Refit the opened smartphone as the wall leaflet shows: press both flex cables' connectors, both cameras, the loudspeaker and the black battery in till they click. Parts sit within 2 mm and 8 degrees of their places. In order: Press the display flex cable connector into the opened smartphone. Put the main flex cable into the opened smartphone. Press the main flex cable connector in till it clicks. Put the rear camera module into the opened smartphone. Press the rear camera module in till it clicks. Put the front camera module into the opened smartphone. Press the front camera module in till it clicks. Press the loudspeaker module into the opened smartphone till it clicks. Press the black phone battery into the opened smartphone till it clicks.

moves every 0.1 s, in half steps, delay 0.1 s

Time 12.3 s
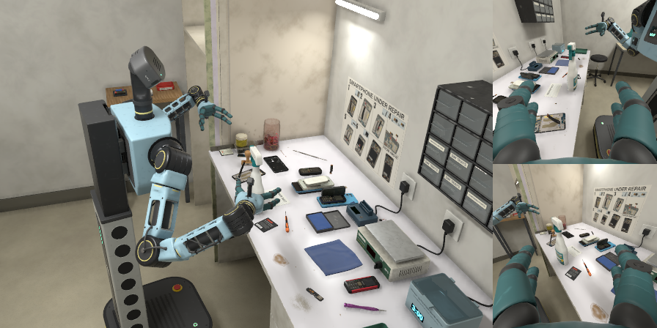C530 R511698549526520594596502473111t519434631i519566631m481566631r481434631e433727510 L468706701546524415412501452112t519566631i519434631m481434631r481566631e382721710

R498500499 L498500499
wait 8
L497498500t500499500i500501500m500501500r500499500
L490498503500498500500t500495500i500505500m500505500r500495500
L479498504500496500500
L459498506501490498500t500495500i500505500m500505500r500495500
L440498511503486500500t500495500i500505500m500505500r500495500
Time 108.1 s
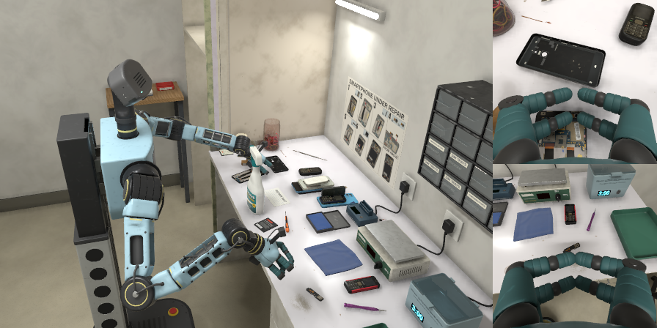C530 R536733503574566514518500402000t519494609i519507609m481507609r481494608e430728471 L525767703552577538559500419006t519511609i519489609m481489609r481511609e422706683

L501488498
L501490498
hold
hold
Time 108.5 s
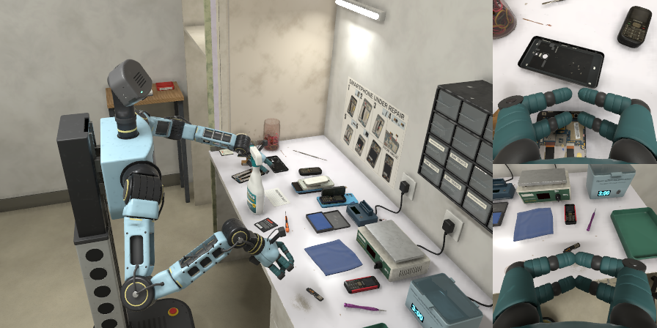C530 R535733503574566514518500402000t519494609i519507609m481507609r481494608e430728471 L525765703552577538559500419006t519511609i519489609m481489609r481511609e422706684

hold
Lt500495500i500505500m500505500r500495500
hold
Lt500495500i500505500m500505500r500495500
Lt500499500i500501500m500501500r500499500
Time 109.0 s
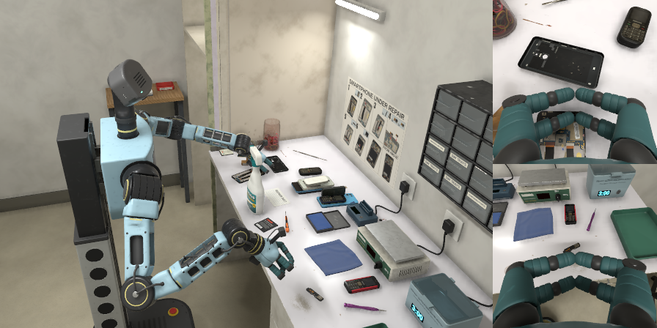C530 R535733503574566514518500402000t519494609i519507609m481507609r481494608e430728471 L525765703552576538559500419000t519507609i519492609m481493609r481508609e422706684

Lt500498499i500503498m500503498r500497498
L497502500
L498506499
L498506499i500503498
L498506499
hold
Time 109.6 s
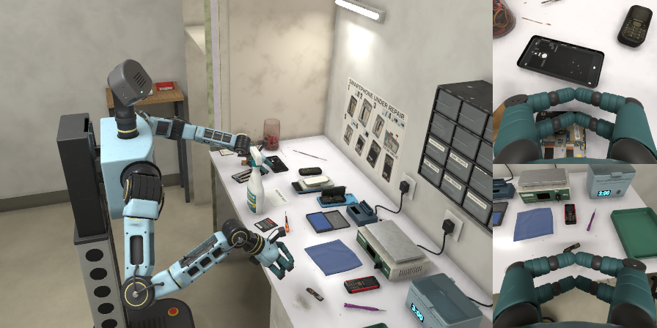C530 R535733503574566514518500402000t519494609i519507609m481507609r481494608e430728471 L525766703552577538559500419000t519506609i519493609m481494609r481507609e422706683

L497504500
hold
L497502500
hold
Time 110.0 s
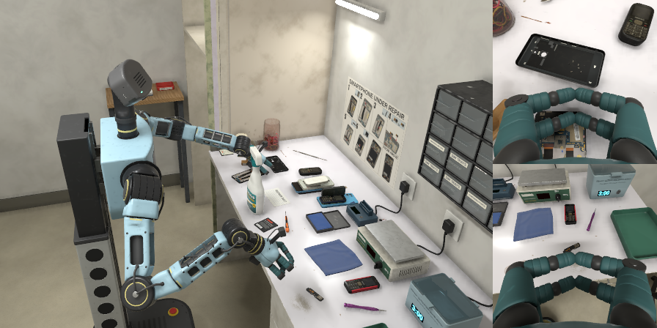C530 R535733503574566514518500402000t519494609i519507609m481507609r481494608e430728471 L525767703552576538559500419000t519506609i519494609m481494609r481507609e422706683

hold
Lt500499499i500502498
hold
hold
L500502500
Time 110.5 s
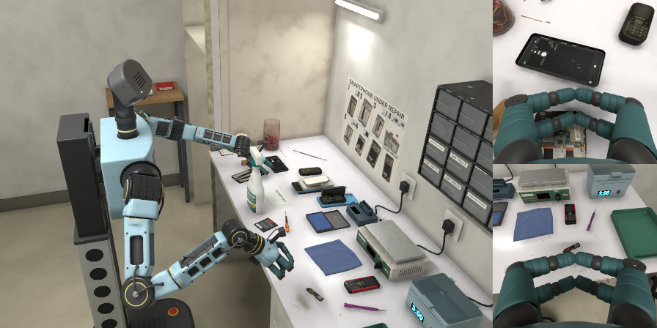C530 R535733503574566514518500402000t519494609i519507609m481507609r481494608e430728471 L525767703552577538559500419000t519506609i519494609m481494609r481506608e422706683

hold
hold
L497504500
Lr500499500
Lm500501499
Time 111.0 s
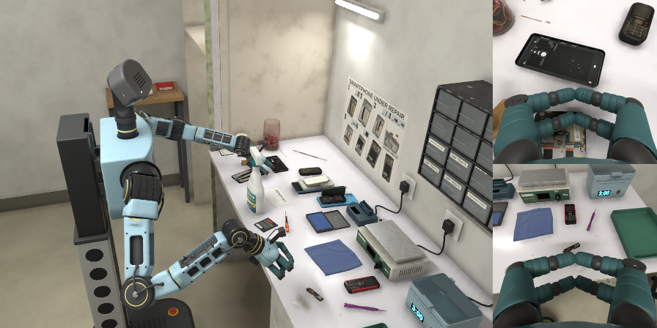C530 R535733503574566514518500402000t519494609i519507609m481507609r481494608e430728471 L525767703552577538559500419000t519506609i519494609m481494609r481506608e422706683

hold
Lt500500499i500501499
hold
hold
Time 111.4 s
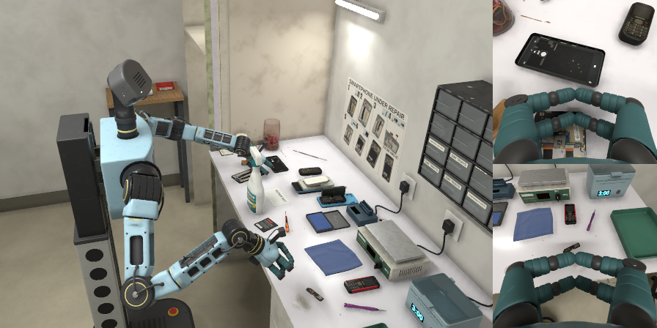C530 R535733503574566514518500402000t519494609i519507609m481507609r481494608e430728471 L525767703552577538559500419000t519507608i519493609m481494608r481506608e422706683

Rt500499503i500500502m500500502r500500503
Rt500487514i500512514m500512514r500488515
Rt500466523i500535523m500535523r500465524 Li500502499
Rt500449520i500552521m500552521r500448521 Lt500499500r500500499
Rt500455510i500548511m500548511r500451511
Rm500532501
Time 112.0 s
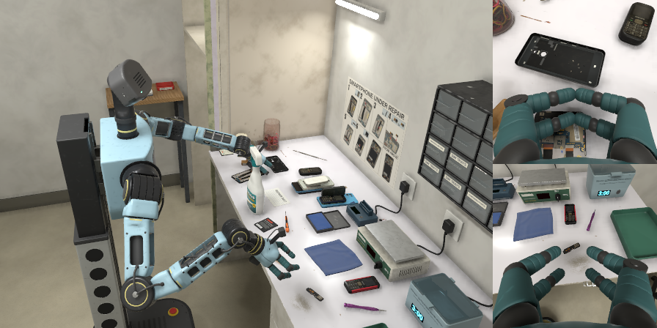C530 R535733503574566514518500402052t519464631i519533630m481532630r481468630e430728471 L525767703552577538559500419000t519507608i519494609m481494608r481506608e422706683

Rt500488497i500516497m500516497r500483497
Rt500494498i500507498r500493498
Rm500504499
R502500501500498500500t500511500i500489500m500489500r500511500 L498494499
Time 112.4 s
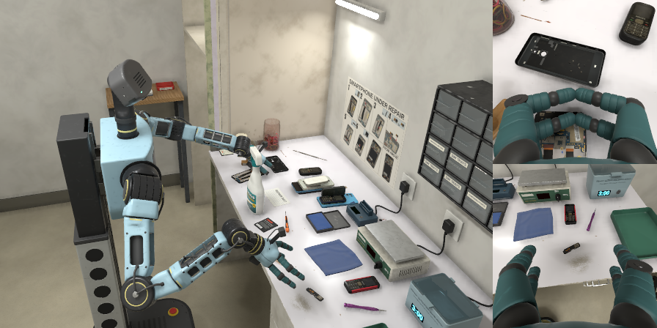C530 R535733503574566514518500402111t519436631i519564631m481564631r481435632e430728471 L525767703552577538559500419000t519507609i519494609m481494608r481507607e422706683

R508502503499496502500 L498482499m500500499
R521506506500488503500t500512500i500488500m500488500 L497454500m500500499
R533512511498480506500t500510499i500490499m500490499r500509499 L497420500t500498499r500499500
R544516512498472509500t500511499i500489499m500490499r500510499 L488390498501502498500m500501500
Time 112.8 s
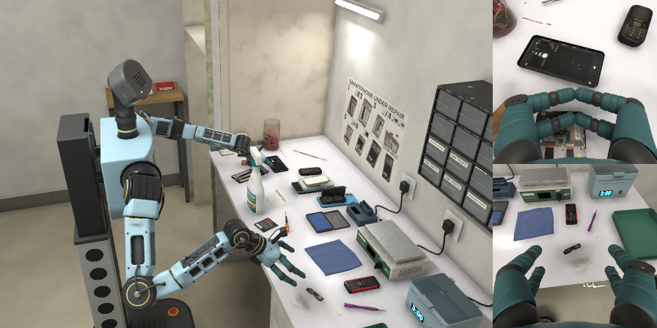C530 R537733504573567515521500402092t519446631i519554632m481554632r481445632e432727470 L525765703552577538559500419000t519507609i519494609m481493608r481507607e422706684

R553520514498466509500t500511500i500489500m500489500r500510500 L477374497501504498500
R559522516498464509500t500506500i500489500m500488500r500511500 L451378494502508497500t500499499
R558526518497464508500t500506500i500494500m500495500r500505500 L421396490502512494500r500498500
R556528516495464509500i500495500m500495500r500504500 L393422486503516492500m500502499
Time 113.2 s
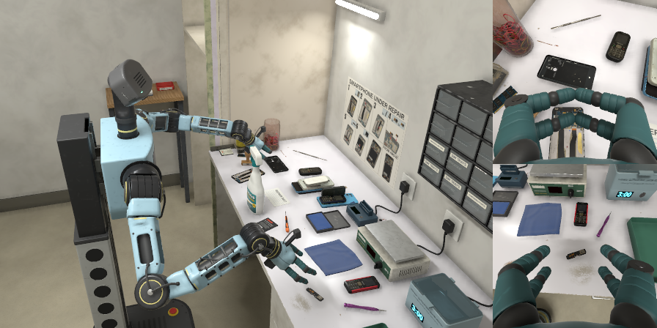C530 R547738507564571529541500409067t519458631i519541631m481541631r481457631e445722468 L520743702554575538557500418000t519506609i519494609m481493608r481507608e412696692

R553534517495464509500t500504500m500497500r500504500 L374448484505518491500
R547544515495468506500i500495500m500495500r500505500 L366468482505520491500
R540558511496474505500t500503500i500494500m500494500r500506500 L364482481506520489500
R527564508498482503500t500501500i500499500m500499500r500502500 L373490480505520491500
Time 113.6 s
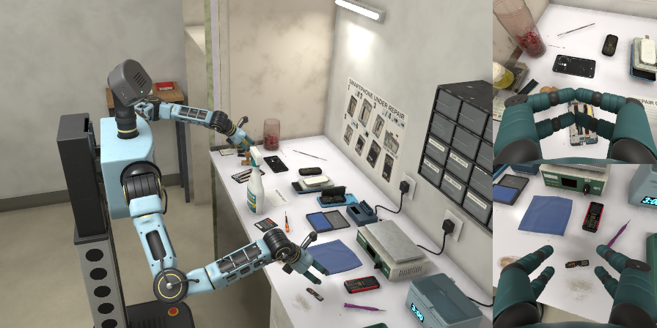C530 R555743510554575538557500418059t519462631i519538631m481538631r481461631e454720469 L502734700561571535549500413000t519507609i519494609m481493608r481507608e394687696

R515562504499490502500t500499500i500501500m500501500 L388496480503518492500
R505552504t500499500 L413500484501514496500
R502538501i500502500 L439500490500510497500e452452480
R500524500 L464500494
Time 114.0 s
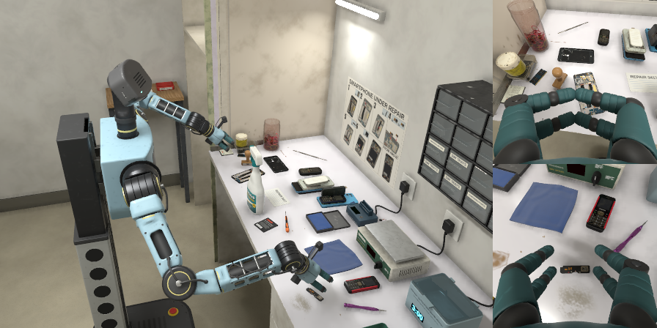C530 R559755511550576541564500423057t519463631i519536631m481537631r481463631e457722473 L482733696569566530539500408000t519507609i519494609m481493608r481507608e373667693

hold
hold
hold
R497498500
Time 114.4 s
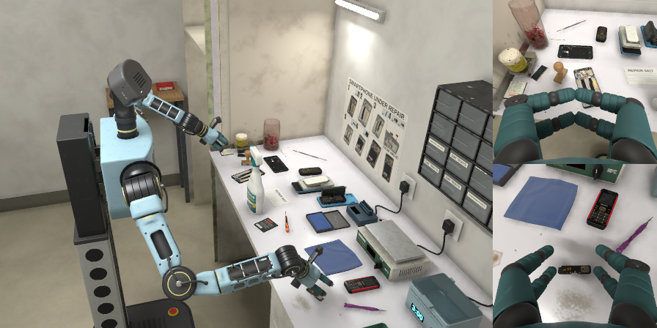C530 R559757511550576541563500423058t519463631i519537631m481537631r481463631e457722474 L479733696570566528538500407000t519507609i519494609m481493608r481507608e371666692

hold
hold
Lt500500499
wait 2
R500510500 Li500501499
R499520502 Lt500499500
R499528502 Lr500498499
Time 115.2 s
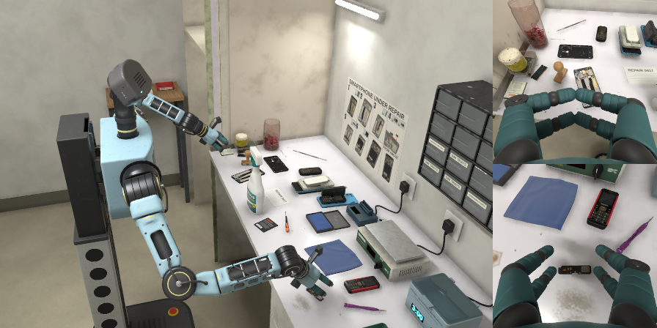C530 R559758512550576541563500423058t519463631i519537631m481537631r481463631e457722474 L479733696569566528538500407000t519507608i519494609m481493608r481507608e371666692

R499528502
R500522500
R498516499
R498512499 Lt500499499
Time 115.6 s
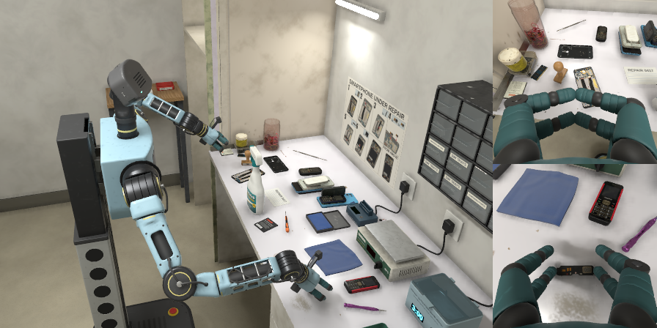C530 R559763512550576541563500423058t519463631i519537631m481537631r481463631e457724475 L479733696569566528538500407000t519507609i519494609m481493608r481506608e371666692

R498508499 Li500502499
R498504499 Lm500502499
R498502499
hold
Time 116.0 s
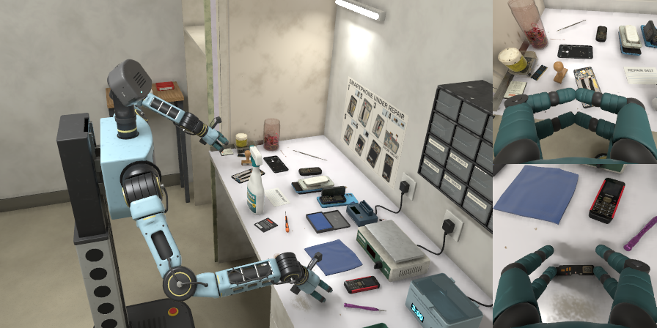C530 R559764512550576541563500423058t519463631i519537631m481537631r481463631e457724475 L479733696569566528538500407000t519507608i519494609m481493608r481506608e371666692

Lt500498500
hold
Rm500501500
Lt500499499
Rr500499499
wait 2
Rt500505500i500495500m500495500r500505500 L498486499
L498468499
R498496499t500505500i500495500 L497438500
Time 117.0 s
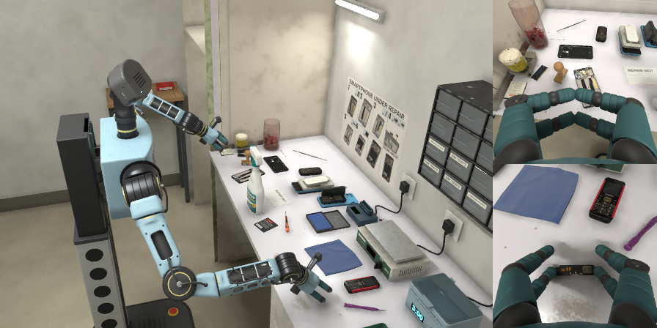C530 R559764512550577541563500423055t519465631i519536631m481537631r481464631e457724475 L479732696569566528538500407000t519507609i519494609m481493608r481506608e371666692

R498490499t500505500i500495500m500495500r500505500 L496410502
R498478499t500504500i500495500m500495500r500505500 L492386504501498498500
R500466500t500501500i500499500m500498500r500501500 L485374509501496498500
R498448499t500504499i500494499m500494499r500506499 L473374522502490494500i500501498
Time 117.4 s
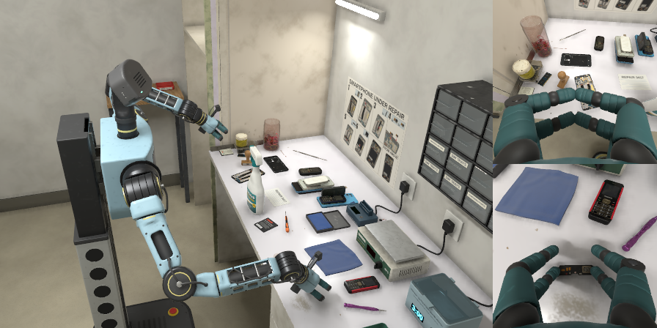C530 R559762512550577541563500423044t519470631i519530631m481532631r481469631e457724475 L478717696569566529539500408000t519507609i519494609m481493608r481506608e367660689

R499428502t500501500i500498500m500497500r500502500 L460384537503484492500
R497396500t500503499i500495499m500495499r500505499 L444406555504478488500
R495366503t500500501i500501500m500499500r500500501e523460475 L429428566506472487500
R488348508 L419452576508466486500i500502499r500499499
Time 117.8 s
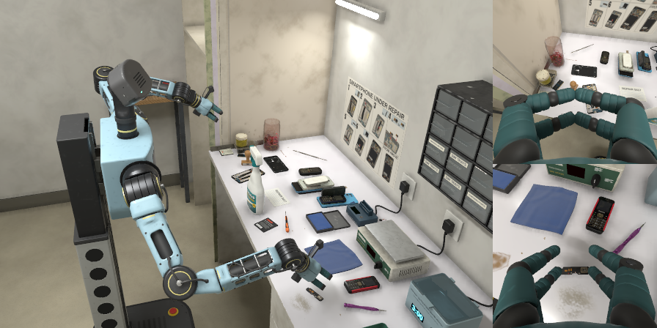C530 R559749512550576541563500422038t519472630i519527631m481528631r481473630e458721473 L471698703569562537547500412000t519506608i519493608m481493608r481506608e359652682

R475344516m500501501 L415466581511464486500
R454356532 L414478582511462486500
R430374549500500500500m500501500 L414486582514462486500
R404406566500502500500 L412492581513462487500
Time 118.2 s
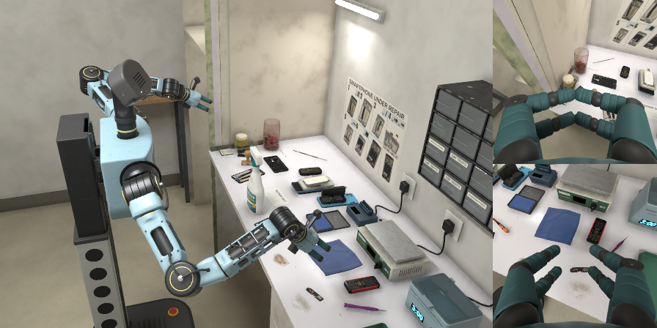C530 R554723515550576540563500422040t519472631i519528631m481528631r481472631e462714468 L457692717565553554565500424000t519506608i519493608m481494608r481507608e349649671

R385434580 L416496579514464488500
R380464583502502501500 L425498571513468490500
R385482580502502501500 L438500558512472492500
R409492563 L456500542508478493500
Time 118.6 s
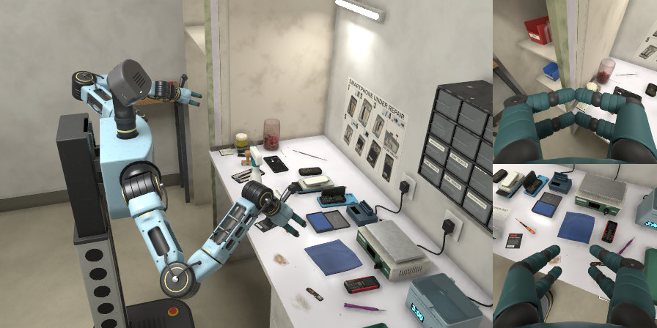C530 R533712530552576539561499421040t519472631i519529631m481529631r481472631e459713466 L442691732555543572580500440000t519506608i519493608m481494608r481507608e342653665

R438498543 L472500526505486497500
R467500522500500503500 L486498512r500498499
hold
L497498500
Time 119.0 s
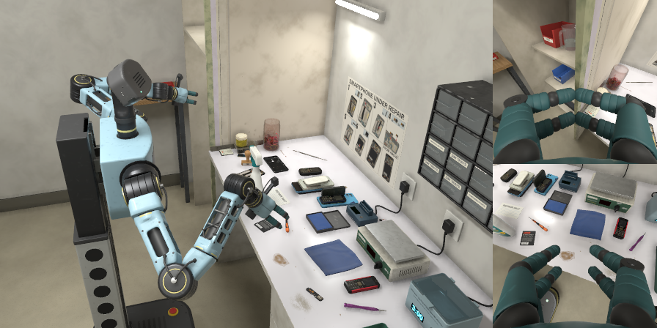C530 R526711536552576539561499420040t519472631i519529631m481529631r481472631e458714466 L438691736551541576583500444000t519506608i519493608m481494608r481507608e341655665

R497500500 L498500499
hold
R498500499t500494499i500505500m500505500r500495499
R507508491t500491499i500509500m500509500r500491499
R519520482t500491500r500491500
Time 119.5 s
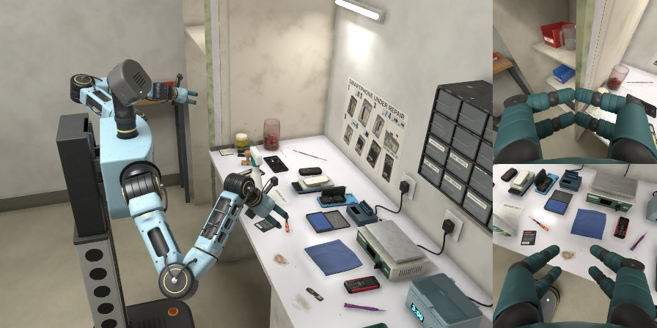C530 R525712536551577539561500421044t519469631i519530631m481530631r481470631e458714466 L438691736551541576583500444000t519506608i519493608m481494608r481507608e341655665

R543540465501498498500t500495500r500494500
R564558451502498497500
R581576440504498495500
R590586431504498495500
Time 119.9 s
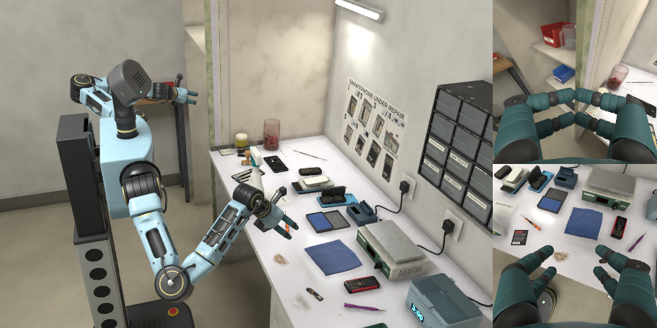C530 R533719530551576540562500421058t519462631i519537631m481537631r481463631e455716466 L438691736551541576583500444000t519506608i519493608m481494608r481507608e341655665

R593594428502498494500
R592598430502498494500
R585602435502498494500
R575606442
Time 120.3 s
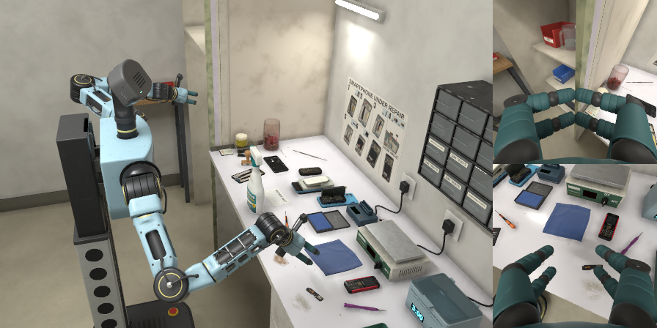C530 R550735519552574543563501423058t519462631i519537631m481537631r481462631e453719468 L438691736551541576583500444000t519506608i519493608m481494608r481507608e341655665

R554604458501500496500
R530594475
R512570489
R504548495
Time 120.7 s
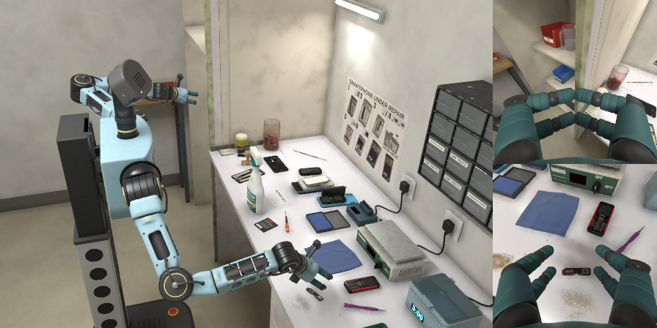C530 R559752512553573544564501423058t519462631i519537631m481537631r481462631e455722472 L438691736551541576583500444000t519506608i519493608m481494608r481507608e341655665

R500524497
R498510499 Lr500499499
hold
hold
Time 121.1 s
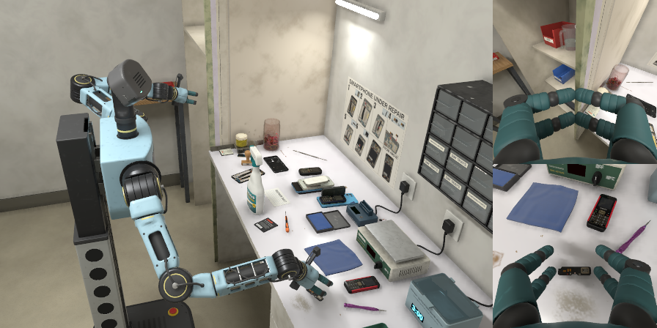C530 R559757511553572544564500423058t519462631i519537631m481537631r481462631e455724473 L438691736551541576583500444000t519506608i519493608m481494608r481507608e341655665

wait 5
R499510502 Lr500498499
R499520502
R499528502
R498528499
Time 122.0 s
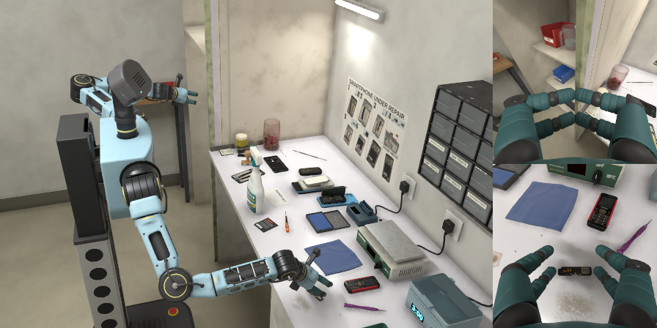C530 R559759512553572544564500423058t519462631i519537631m481537631r481462631e455724474 L438691736551541576583500444000t519506608i519493608m481494608r481507608e341655665

R498522499
R498518499
R497512500
R497508500
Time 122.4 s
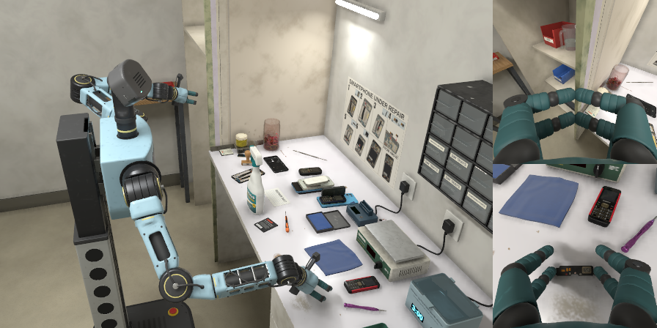C530 R559763512553572544564500423058t519462631i519537631m481537631r481462631e454725475 L438691736551541576583500444000t519506608i519493608m481494608r481507608e341655665

R498504499
R498502499
hold
hold
